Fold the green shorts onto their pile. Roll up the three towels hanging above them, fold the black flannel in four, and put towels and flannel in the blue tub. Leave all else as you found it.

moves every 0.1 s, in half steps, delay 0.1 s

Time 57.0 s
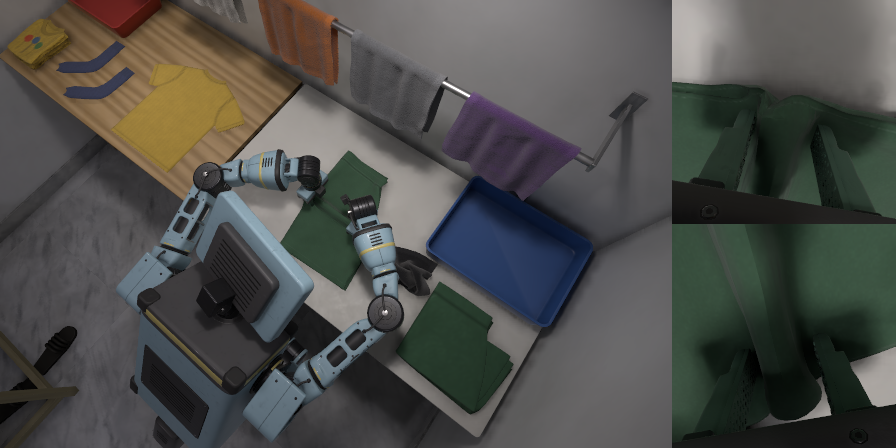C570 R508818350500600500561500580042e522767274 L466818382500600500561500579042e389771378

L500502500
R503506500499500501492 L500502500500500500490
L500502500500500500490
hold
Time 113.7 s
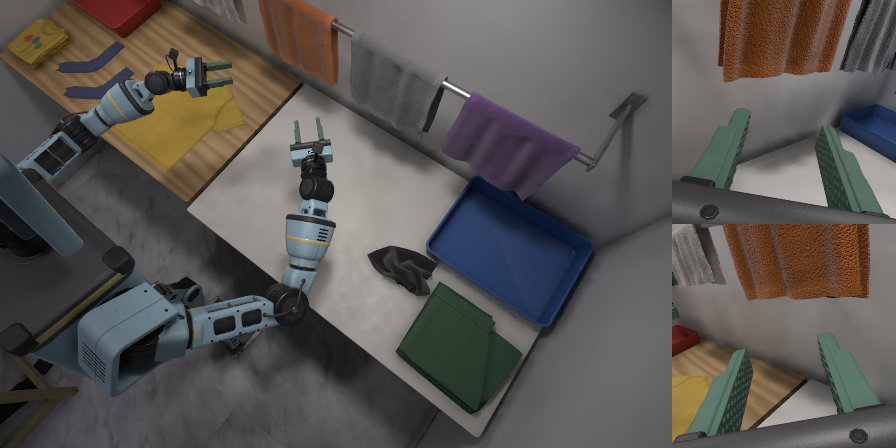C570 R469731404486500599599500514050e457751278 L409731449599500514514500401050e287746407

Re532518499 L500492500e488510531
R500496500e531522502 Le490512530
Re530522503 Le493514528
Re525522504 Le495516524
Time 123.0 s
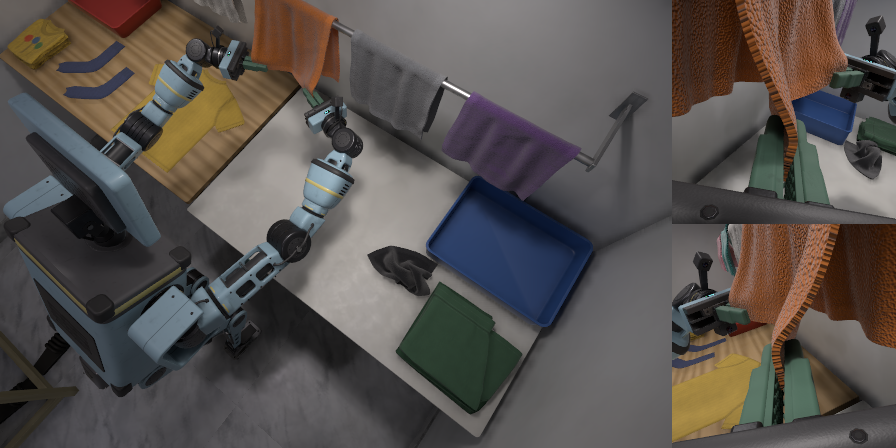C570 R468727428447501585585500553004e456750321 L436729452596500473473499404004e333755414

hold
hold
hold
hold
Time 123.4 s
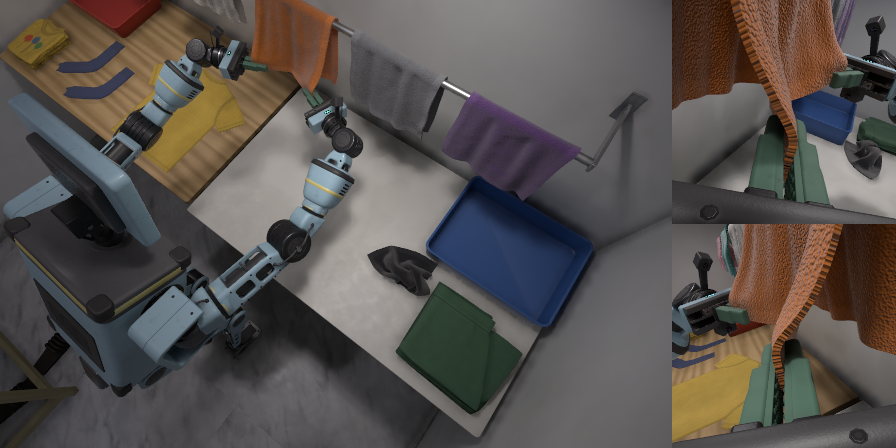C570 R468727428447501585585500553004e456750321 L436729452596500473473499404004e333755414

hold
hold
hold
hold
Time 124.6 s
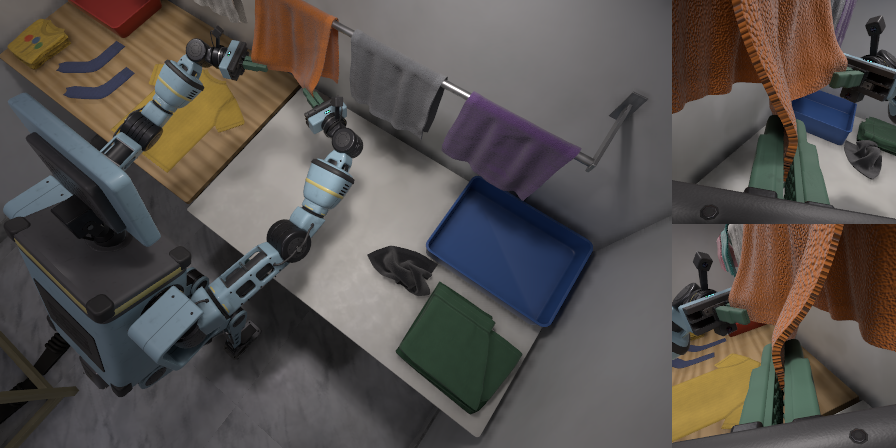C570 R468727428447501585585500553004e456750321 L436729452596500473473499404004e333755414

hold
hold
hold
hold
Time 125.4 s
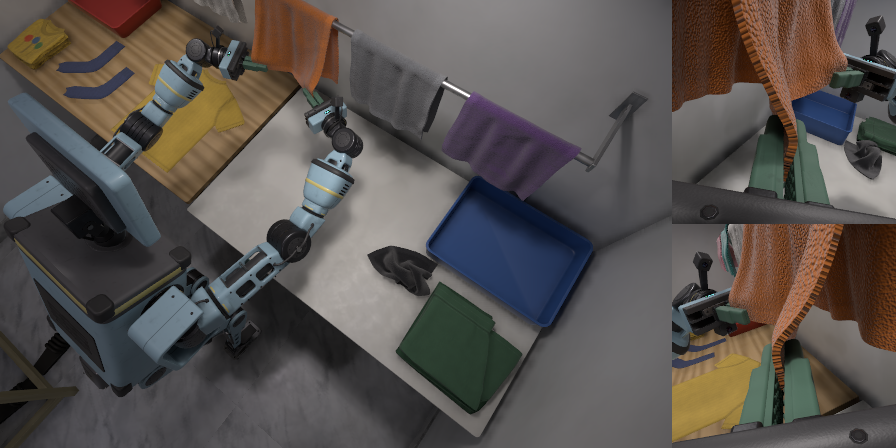C570 R468727428447501585585500553004e456750321 L436729452596500473473499404004e333755414

hold
hold
hold
hold
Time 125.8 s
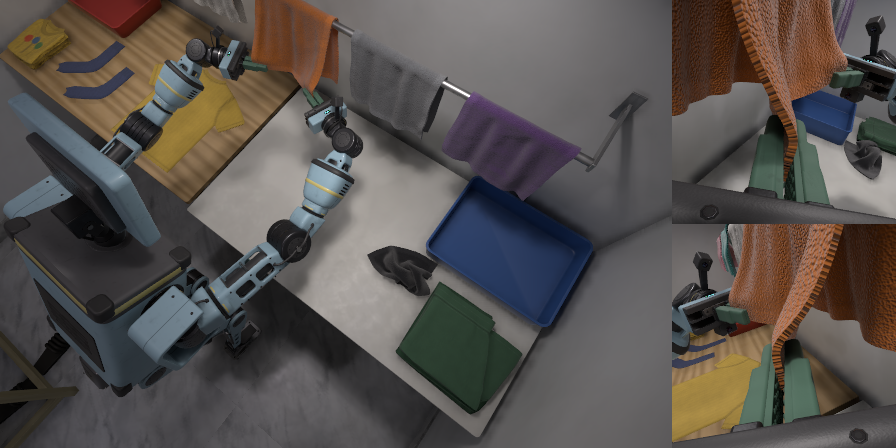C570 R468727428447501585585500553004e456750321 L436729452596500473473499404004e333755414

hold
hold
hold
hold
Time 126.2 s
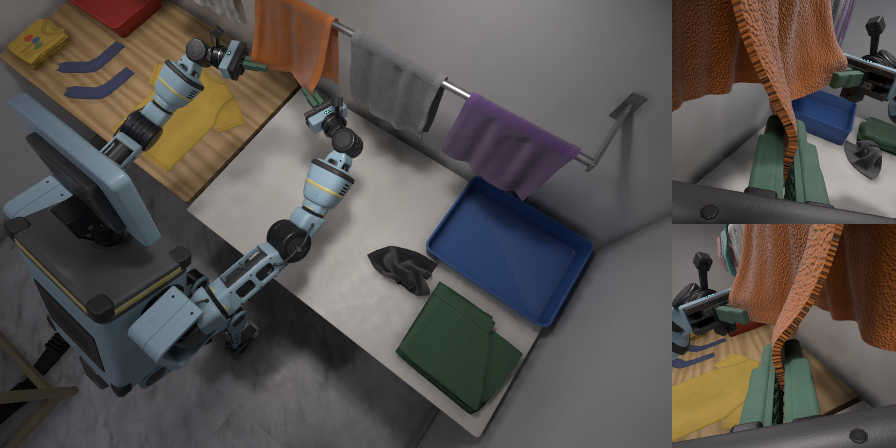C570 R468727428447501585585500553004e456750321 L436729452596500473473499404004e333755414

hold
hold
hold
hold
hold
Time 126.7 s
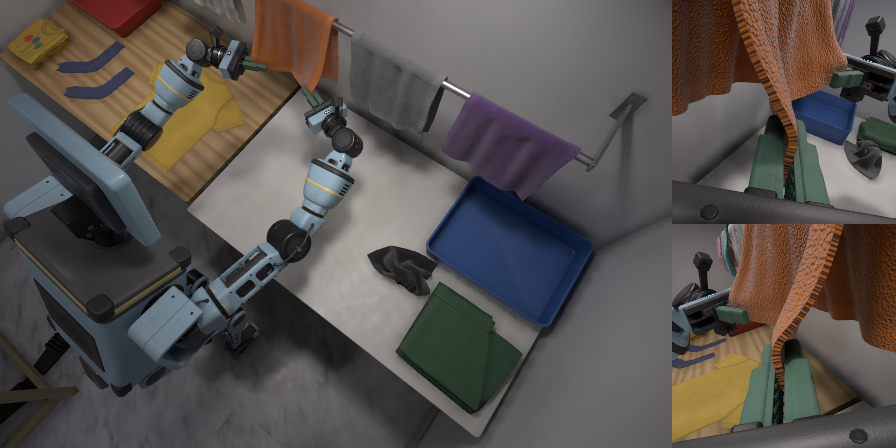C570 R468727428447501585585500553004e456750321 L436729452596500473473499404004e333755414

hold
hold
hold
hold
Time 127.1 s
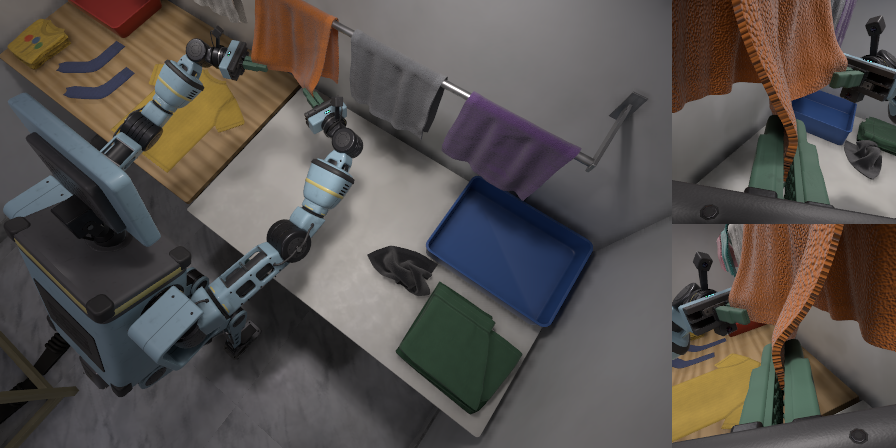C570 R468727428447501585585500553004e456750321 L436729452596500473473499404004e333755414

hold
hold
hold
hold
hold
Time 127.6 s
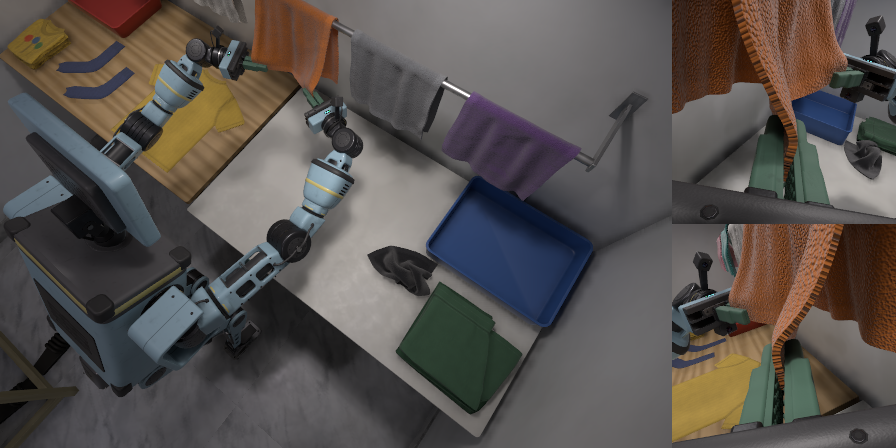C570 R468727428447501585585500553004e456750321 L436729452596500473473499404004e333755414

hold
hold
R487496482500494500500 L487490482500508500500
R475490466500488500500 L475480466500514500500
R471488457500484500500 L467476460500516500500e473510510
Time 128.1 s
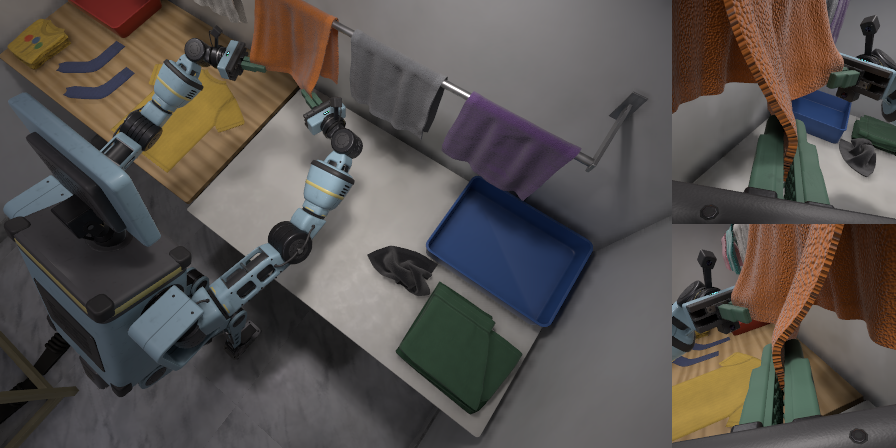C570 R466726426444501583583500556004e456751320 L435728449595500470470500405004e332755414

R471488457500482500500 L467476460500516500500e474508509
R473486460501482502500 L471478462500516500500e483502508
R476482465501484502500 L476480465499518498500e491498504
R476480468500484500500 L478480467499518498500
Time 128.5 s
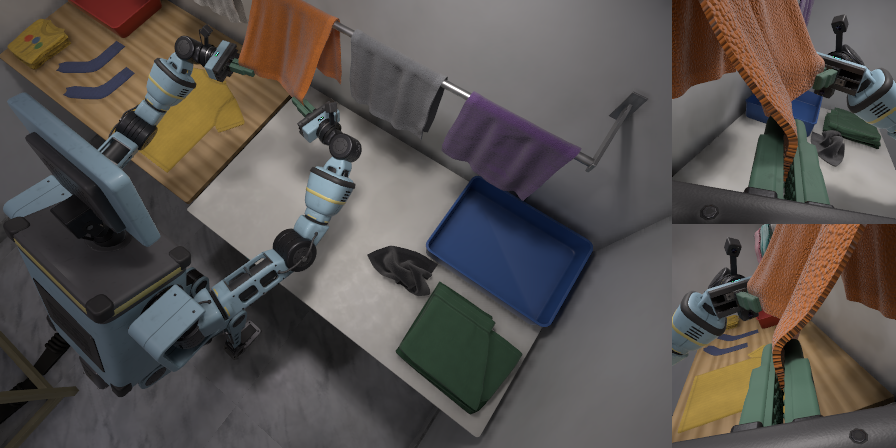C570 R460723417435500576576500565004e459755316 L428723441591500459459500409004e327757416

R476480468500482500500 L476480468500518500500
R475476466500482500500 L475476466500516500500
R476478465500484500500 L476480468500516500500
R478480467500484500500 L476480468500518500500
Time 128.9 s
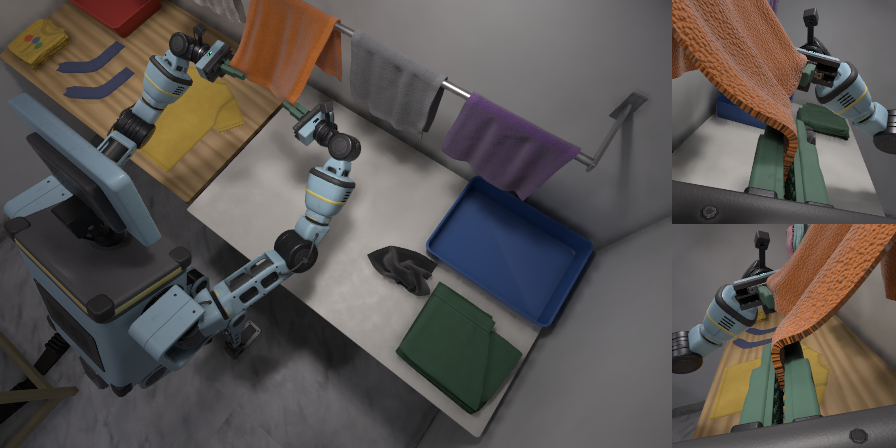C570 R455718410426500567567500574004e460755315 L423719434585500448448499415004e326756417

R480484470500484500500 L478480471500516500500
R487488482 L486488481500510500500
R495496494500496500500 L495496494
hold
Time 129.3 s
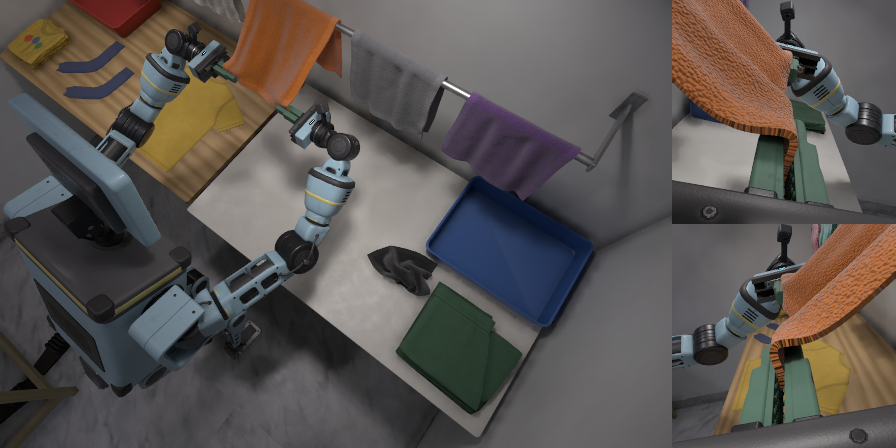C570 R451715405420501561561500580004e461754314 L419715429580500440440499420004e325755417

hold
L500500500
hold
hold
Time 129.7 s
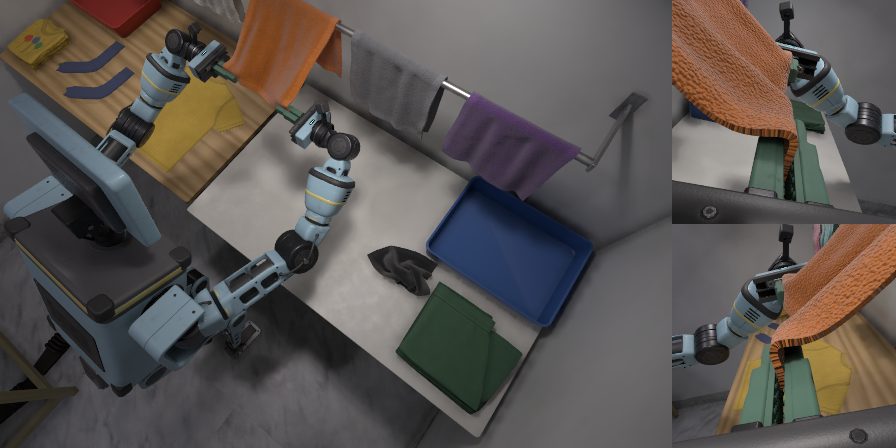C570 R451715405420500560560500580004e461754315 L419715429580500440440500420004e326755417

L499498498
hold
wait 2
R498500501524500482500 L500500500524500482500
R498500501548498467500 L500500500547500465500
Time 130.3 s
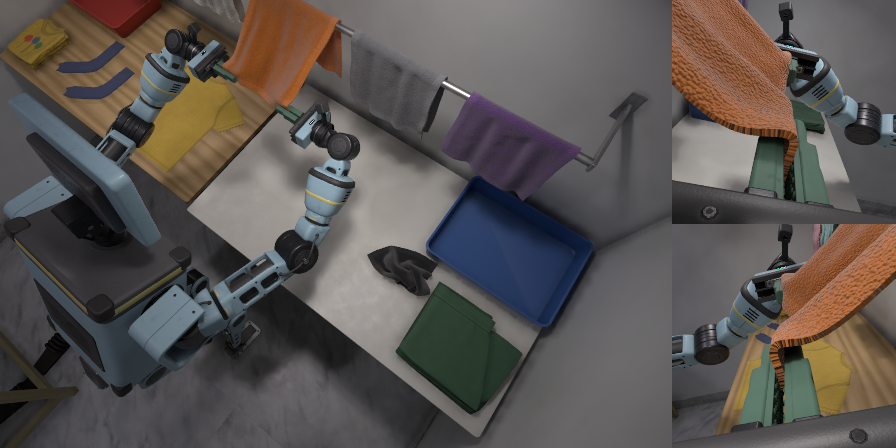C570 R451715405420500560560498580004e460754315 L419715429580500440440502420004e326755417

R500500500557498460500e497500500 L500500500556502461500
R502502499556500458500 L500500500557500460500
R500500497556500458500 L502500499556500458500
R500500500557500460500 L502502499556500458500
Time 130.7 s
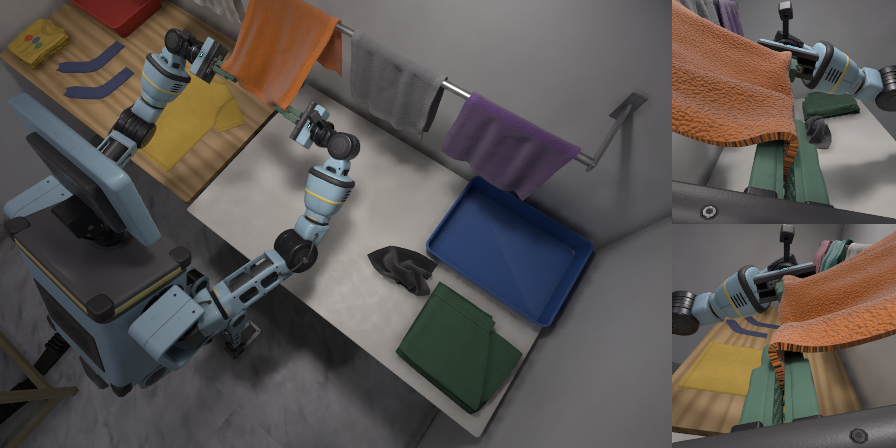C570 R451715405420500560553455571004e460754315 L419715429580500440447545428004e327756417

R498500501557500460500 L500502500557500460500
R498500501556500458500 L500500500557500460500
R500498500557500460500 L500500500557500460500
R502500499557500460500 L500500500557500460500
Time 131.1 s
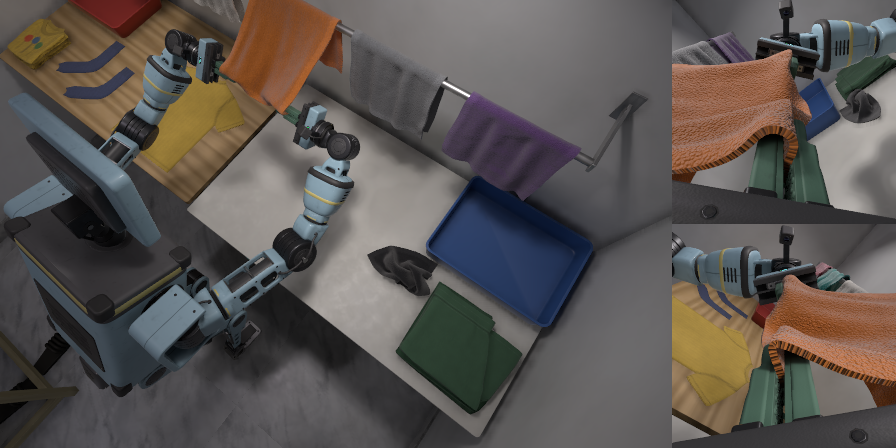C570 R451715405420500560533416544004e459755316 L419715429580500440467584456004e329757416

R500502500556500458500 L500500500557500460500
R500500500556500458500 L499498498556502458500e500498500
R500498500557500460500 L500500500556502458500
R500500500557500460500 L498500501557500460500
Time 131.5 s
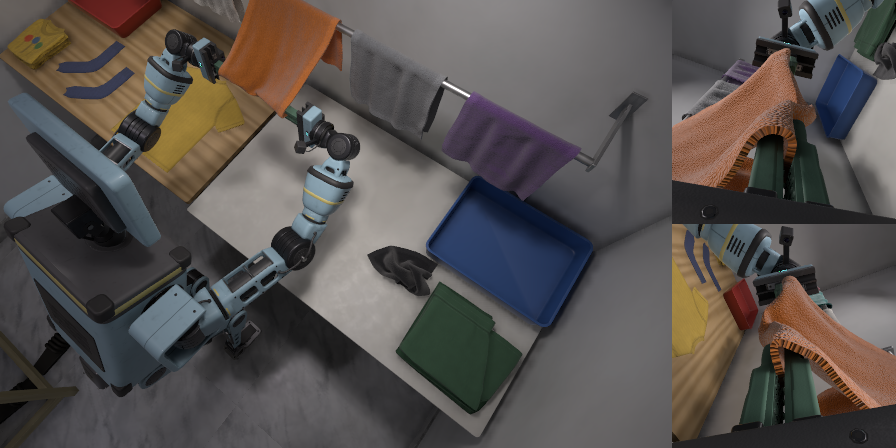C570 R451715405420500560503400505004e458756317 L419715429580500440497600495004e330757415

R500500500556500458500 L500500500557500460500
R500500500556500458500 L500500500557500460500
R500500500556500458500 L502500499556500458500
R500500500557498460500e499500498 L500500500556500458500
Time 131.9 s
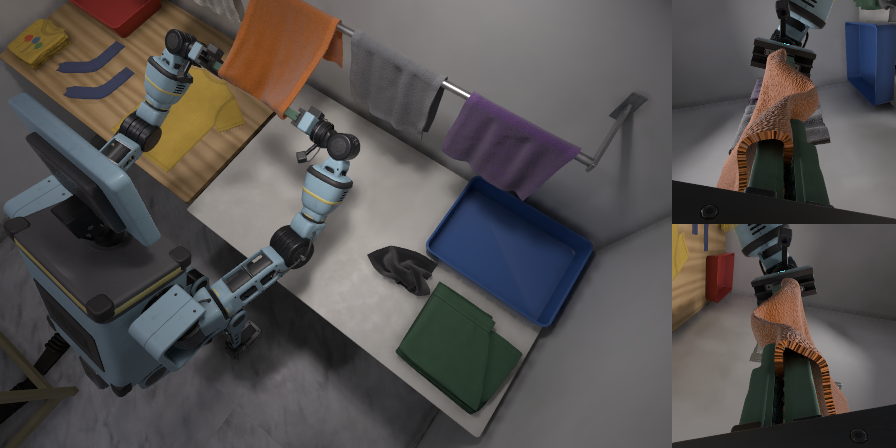C570 R451715405420500560469414460004e457756319 L419715429580500440530586540004e331758414

R500500500557498460500 L500500500557500460500
R500500500553500461500 L500500500554500462500
R500500500534500475500 L500500500534500475500
R500500500 L500500500
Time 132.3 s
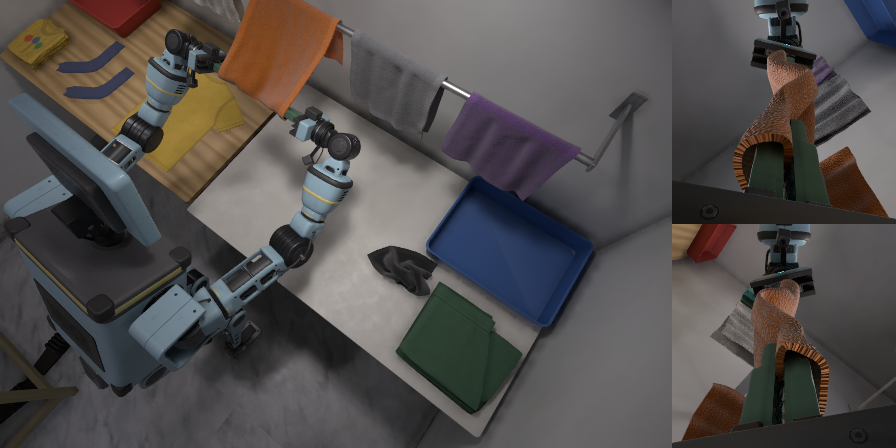C570 R451715405420500560450444434004e457756319 L419715429580500440550556566004e332758414

R500500500 L500500500502500499500
hold
hold
hold
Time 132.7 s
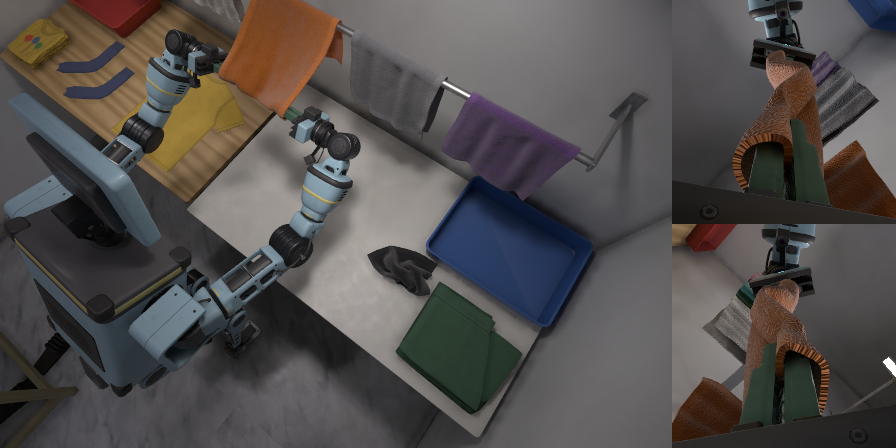C570 R451715405420500560448450431004e456756319 L419715429580500440552550569004e332758414

R502500499 L498500501
R503500498 L497500502
R505500496 L495500504
R505500496 L495500504
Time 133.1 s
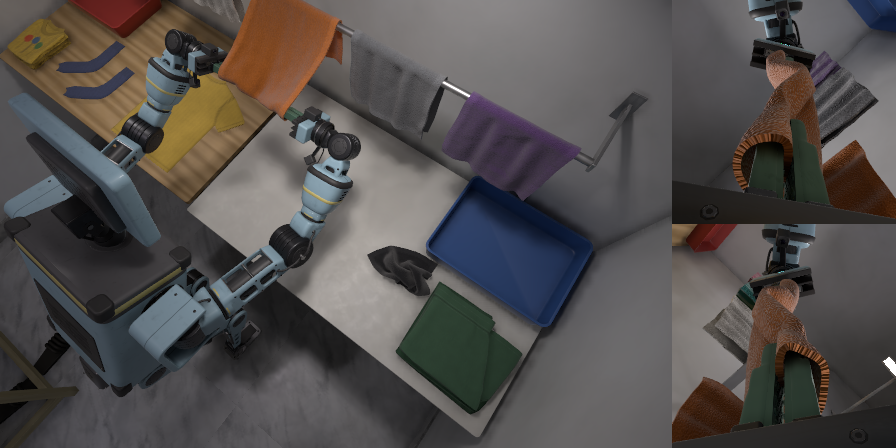C570 R451715405420501560448450431004e457756319 L419715429580500440552550569004e332758414

R505500496 L495500504
L495500504
R502500499
hold
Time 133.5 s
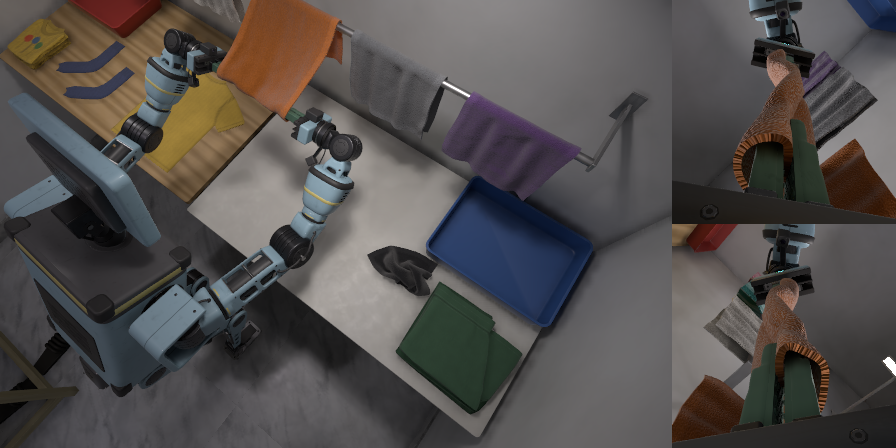C570 R452715404420501560448450431004e457756319 L418715430580500440552551569004e331758414

hold
R502500499513500490500 L498500501513500490500
R503500498527500482500 L497500502526500481500
R503500498532500479500 L497500502530500477500
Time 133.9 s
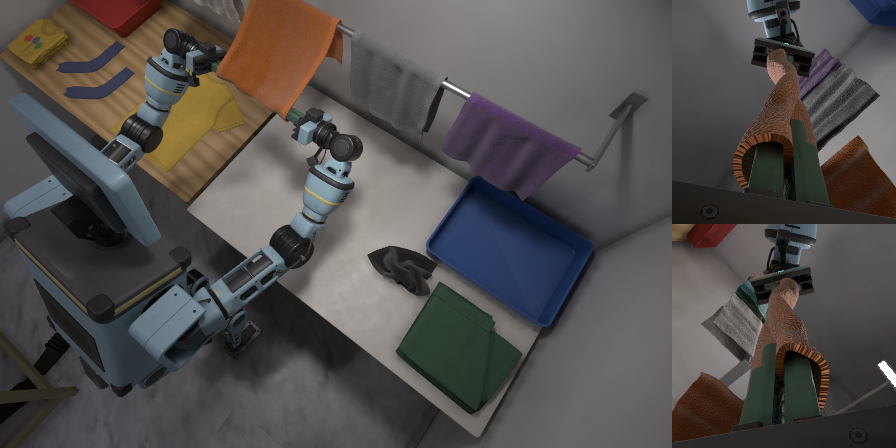C570 R453715404420501560446457428004e457756319 L417715430580500440554544572004e331758414

R503500498529500478500 L497500502528500481500
R502500499518500487500 L497500500519500488500
L499498498506500495500
R500500500 L500500500
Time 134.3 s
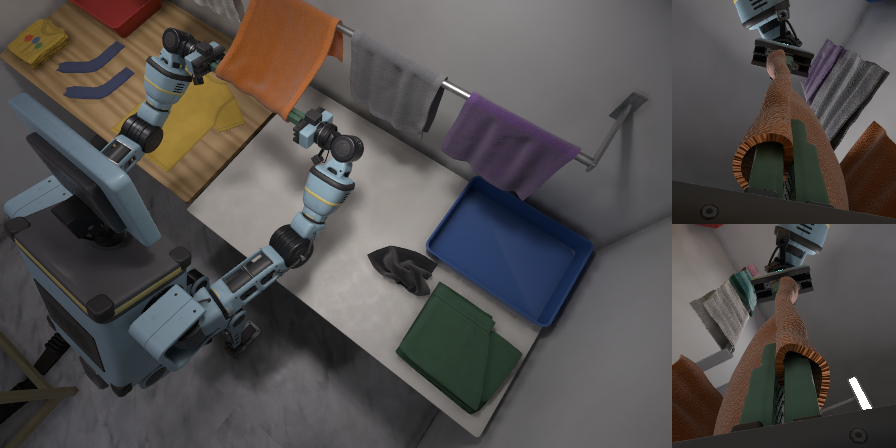C570 R453715404420500560442476422004e457756319 L417715430580500440558524578004e331758414

hold
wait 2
R500500500521500484500 L500500500519500486500
R500500500540500470500 L500500500540500470500
R500500500548500467500 L500500500549500466500
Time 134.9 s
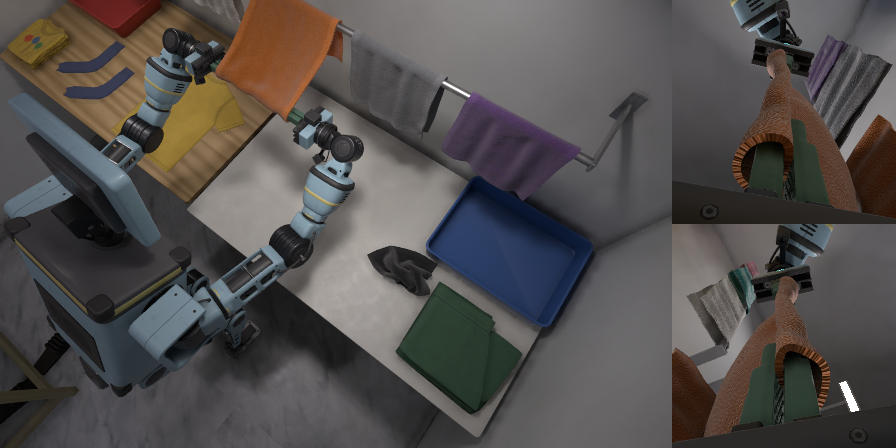C570 R453715404420500560440488421004e457756319 L417715431580500440559513579004e332758414

R502500499549500466500 L500500500549500466500
R502500499548500464500 L500500500548500464500
R500500500548500464500 L500500500548500464500
R500500500549500466500 L500500500549500466500
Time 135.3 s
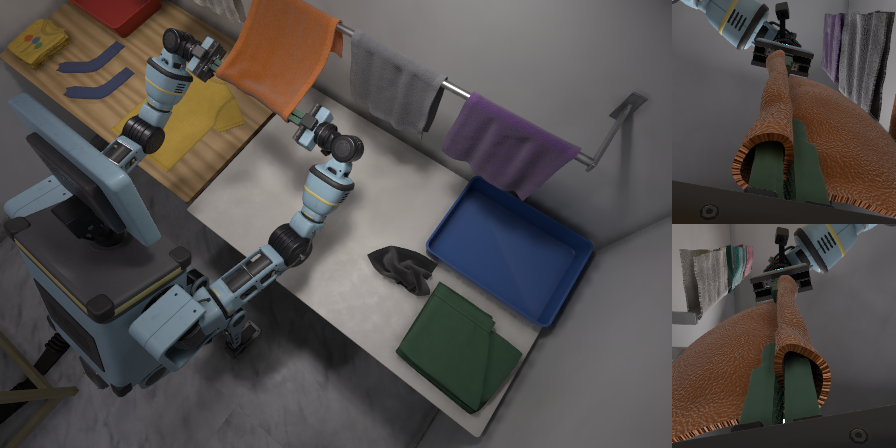C570 R453715404420501560443532424004e456756320 L417715431580500440557468576004e333759413

R500500500549500466500 L500500500549500466500e497498502
R500500500548500464500 L500500500548500464500
R499500498547500465500 L498500501547500465500
R499500498549500466500 L500500500549500466500
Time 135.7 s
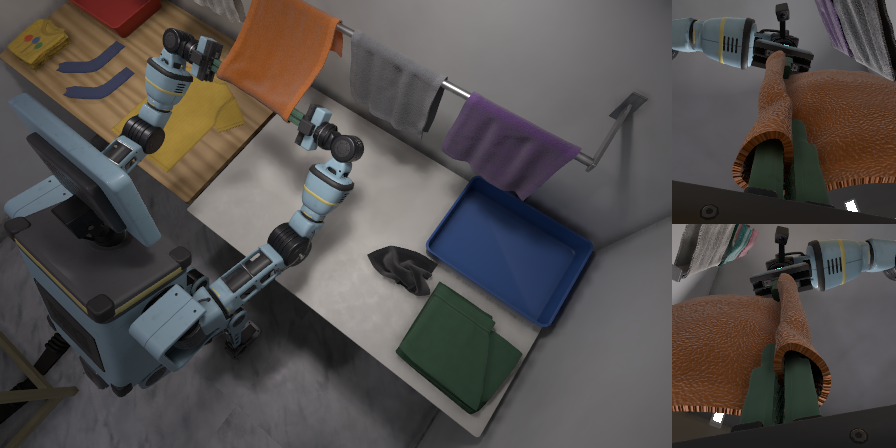C570 R453715404420501560457570443004e455757320 L417715431580500440543430558004e333759413

R500500500549500466500 L500500500549500466500
R500500500548500464500e503498498 L500500500548500464500
R500500500548500464500 L500500500548500464500
R502500499549500466500 L500500500551500465500
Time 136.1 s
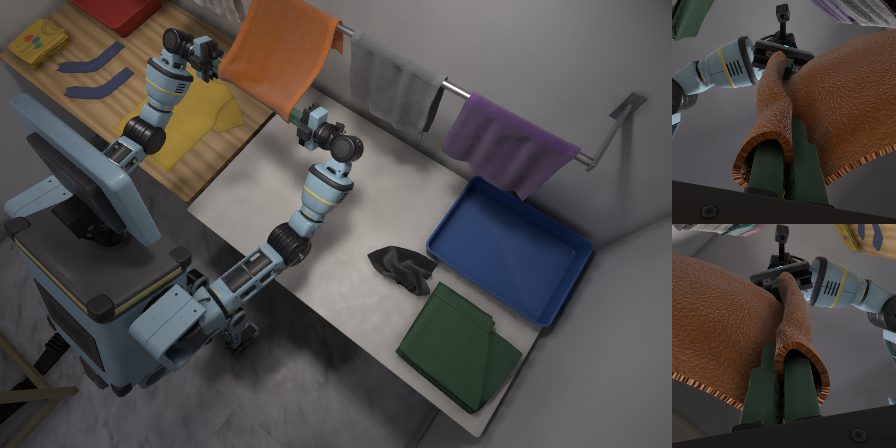C570 R453715404420501560480594472004e455757321 L417715431580500440520406528004e333759413

R500500500549500466500 L500500500549500466500
R500500500551500465500 L500500500548500464500
R500500500550500463500 L500500500548500464500
R500500500548500464500 L500500500550500463500
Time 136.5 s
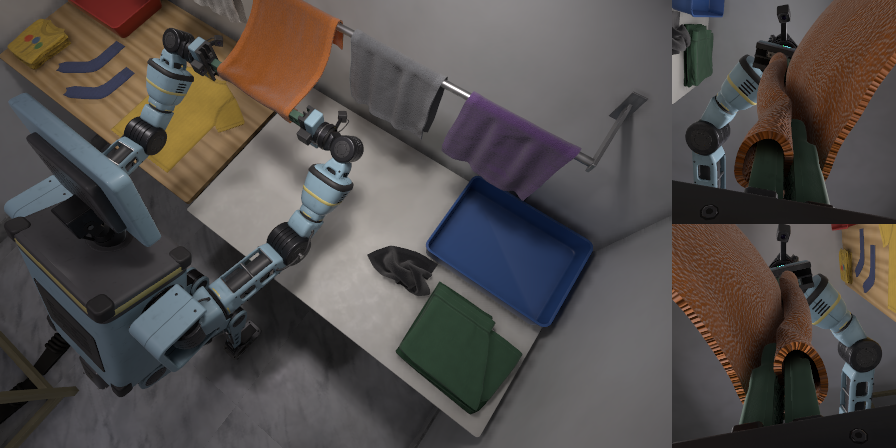C570 R453715404420500560507599508004e455757321 L417715431580500440494400492004e334759413

R500498500546500468500 L500500500548500467500
R500500500530500480500 L500500500530500480500
hold
hold
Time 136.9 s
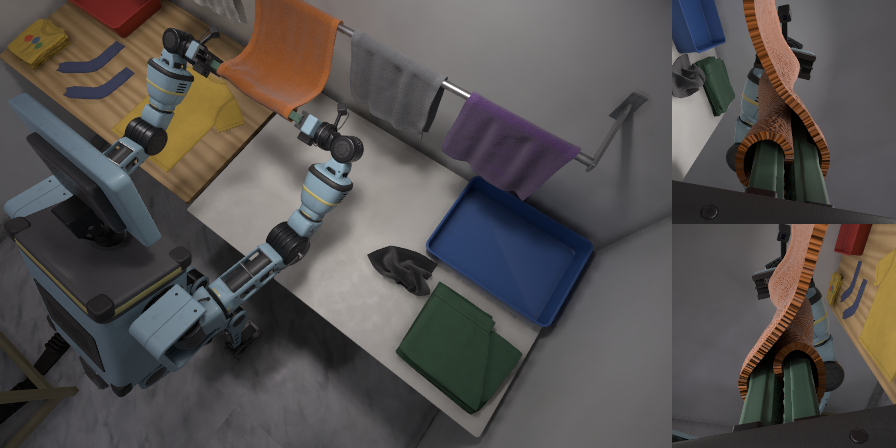C570 R453716404420500560525591534003e454757321 L417715431580500440475409466004e335759412

hold
hold
hold
hold
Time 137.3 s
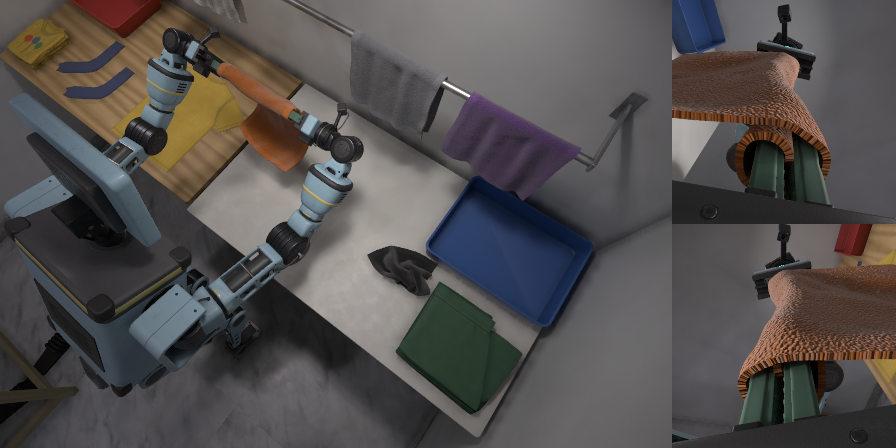C570 R453716404420500560525591534003e454757321 L417715431580500440475409466004e335759412

hold
hold
hold
hold
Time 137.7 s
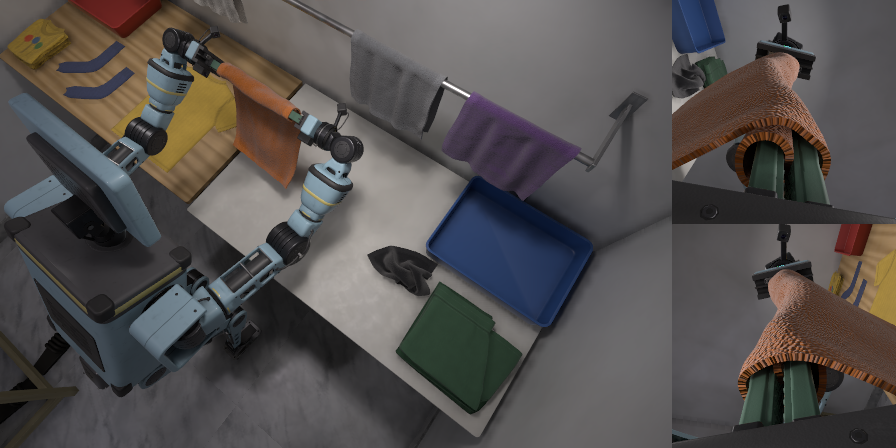C570 R453715404420500560525591533003e454757321 L417715431580500440475409466004e335759412

hold
hold
hold
hold
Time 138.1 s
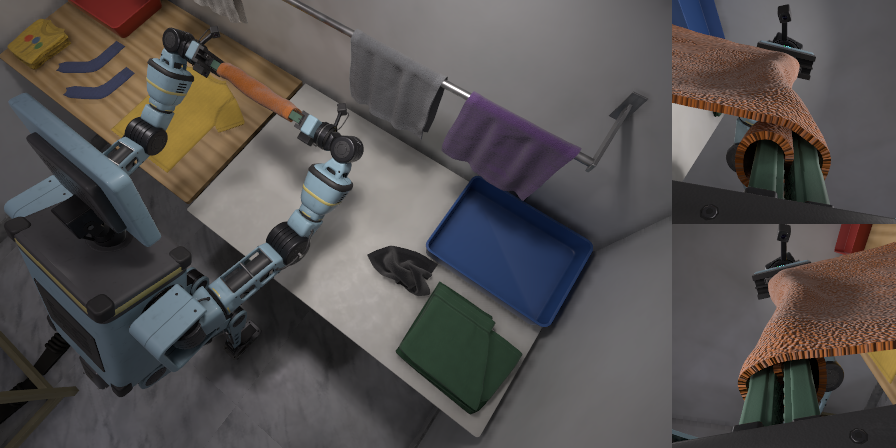C570 R453715404420500560525591533003e454757321 L417715431580500440475409467004e335759412

hold
hold
hold
hold
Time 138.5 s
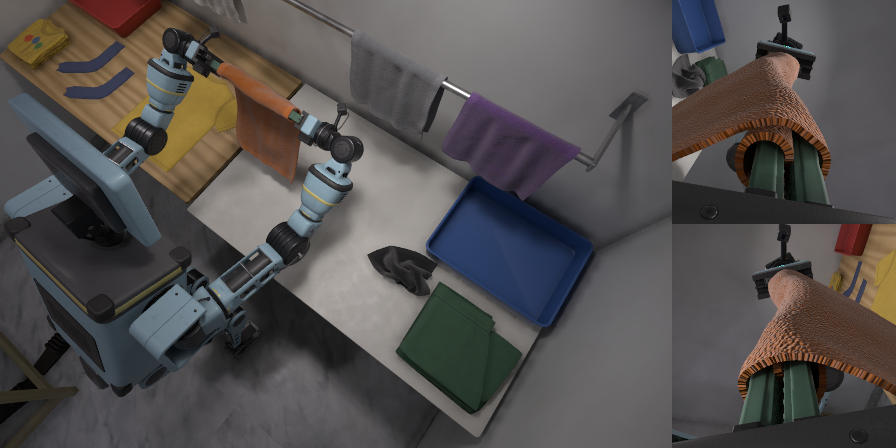C570 R453715404420500560525591533003e454757321 L417715431580500440475409467004e335759412

hold
hold
hold
hold
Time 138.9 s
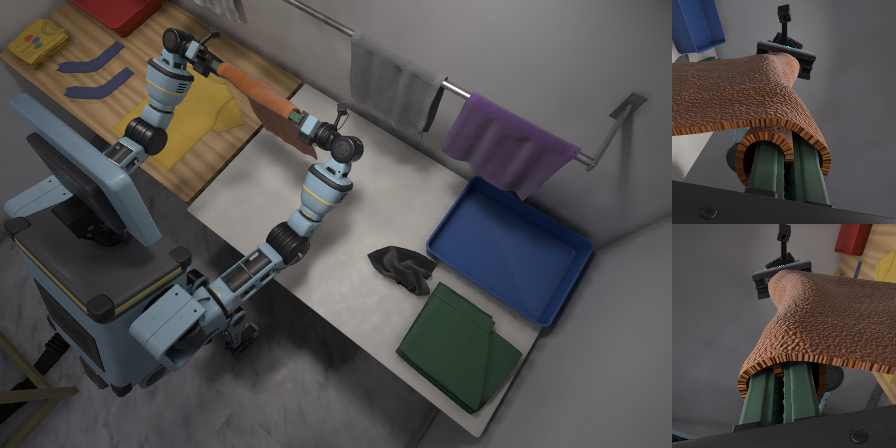C570 R453715404420500560525591533003e454757321 L417715431580500440475409467004e335759412

hold
hold
hold
hold
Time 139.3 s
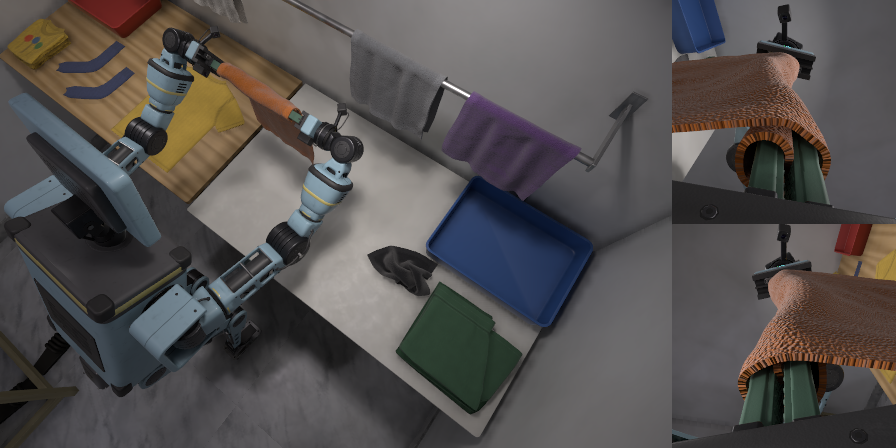C570 R453715404420500560525591533003e454757321 L417715431580500440475409467004e335759412

hold
hold
hold
hold
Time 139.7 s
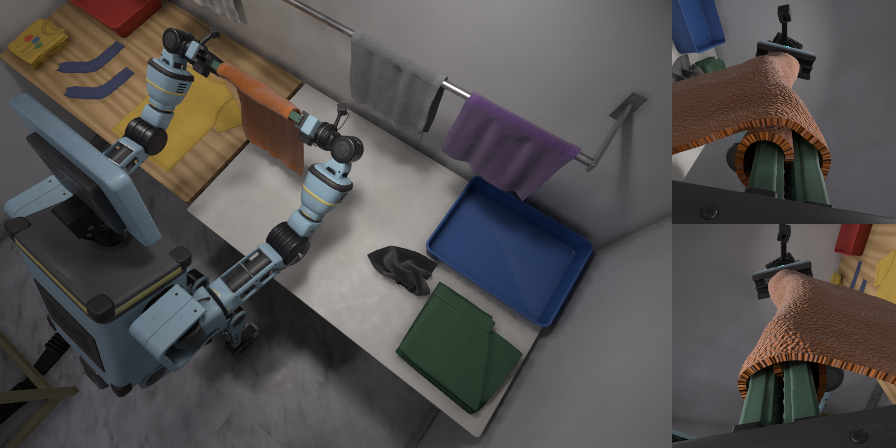C570 R453715404420500560525591533003e454757321 L417715431580500440475409467004e335759412

hold
hold
hold
hold
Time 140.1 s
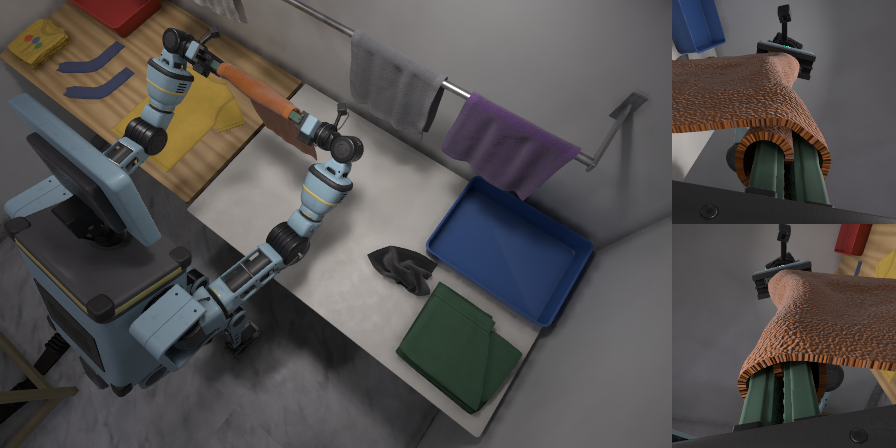C570 R453715404420500560525591533003e454757321 L417715431580500440475409467004e335759412

hold
hold
hold
hold
